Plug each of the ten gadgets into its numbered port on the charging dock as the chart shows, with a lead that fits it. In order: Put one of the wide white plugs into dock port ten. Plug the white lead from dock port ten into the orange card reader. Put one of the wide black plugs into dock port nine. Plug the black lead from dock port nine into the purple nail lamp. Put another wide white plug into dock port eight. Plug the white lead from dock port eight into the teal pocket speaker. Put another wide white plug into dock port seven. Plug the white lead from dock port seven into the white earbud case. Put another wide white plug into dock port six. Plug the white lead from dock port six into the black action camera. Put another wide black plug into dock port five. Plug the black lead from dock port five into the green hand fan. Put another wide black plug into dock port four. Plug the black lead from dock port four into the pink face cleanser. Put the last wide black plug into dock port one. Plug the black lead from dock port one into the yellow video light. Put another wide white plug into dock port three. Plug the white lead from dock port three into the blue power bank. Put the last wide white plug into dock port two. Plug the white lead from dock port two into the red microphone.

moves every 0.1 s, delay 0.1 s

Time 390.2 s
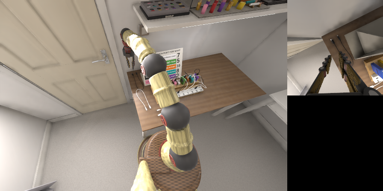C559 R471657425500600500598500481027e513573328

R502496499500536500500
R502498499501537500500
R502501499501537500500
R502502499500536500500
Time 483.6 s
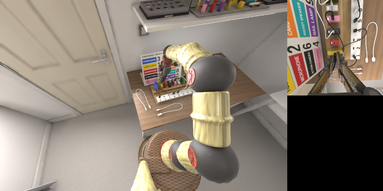C559 R540665388496600499526500403009e546550294

R500502499
R501503499
R501505499
R501509499
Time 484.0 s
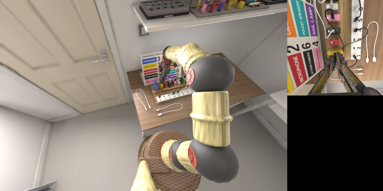C559 R540666388496600499526500403009e546550294

R501512499
R502511499
hold
R501506498
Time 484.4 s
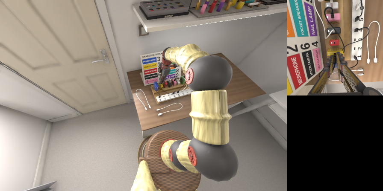C559 R540668389497600499526500403009e546551296

hold
hold
hold
R501507498
